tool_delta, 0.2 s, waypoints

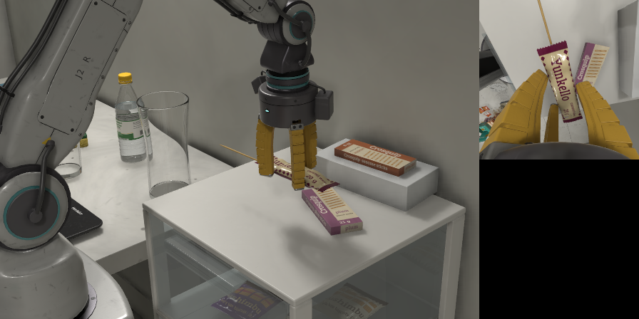R 61 495 1017, 2 100 2, 75 -3 66, 55. Camera 588, -2 42 91, 100 4 0

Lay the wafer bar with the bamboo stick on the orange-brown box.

R497564502496500497496
